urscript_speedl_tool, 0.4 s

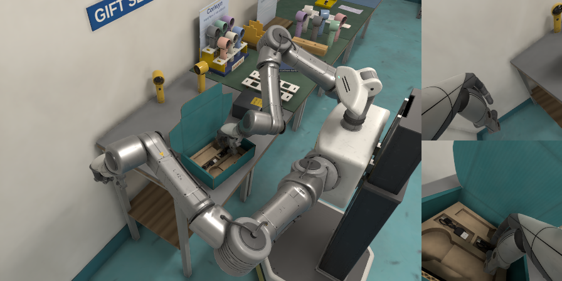R 63 936 867, -1 100 0, -70 0 72, 7, tips 17 34 122, 18 67 124, 7 47 79, -11 44 71. L -283 791 600, 0 100 0, 83 0 -56, 6, tips 17 -35 123, 18 -67 124, 7 -47 80, -11 -44 71. Base. Camera 963, 0 71 70, 100 0 0

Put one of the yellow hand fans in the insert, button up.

speedl(in_tool([0.000, -0.006, -0.108, 0.00, 0.00, 0.00]), a=5) # right
rq_move(239) # right
set_thumb([0.000, 0.000, 0.000]) # right
set_index([0.000, 0.000, 0.000]) # right
set_middle([0.000, 0.000, 0.000]) # right
set_ring([0.000, 0.000, 0.000]) # right
speedl(in_tool([0.000, 0.000, 0.000, 0.00, 0.00, 0.00]), a=5) # left
rq_move(240) # left
set_thumb([0.000, 0.000, 0.000]) # left
set_index([0.000, 0.000, 0.000]) # left
set_middle([0.000, 0.000, 0.000]) # left
set_ring([0.000, 0.000, 0.000]) # left
set_base([0.000, 0.000, 0.000])
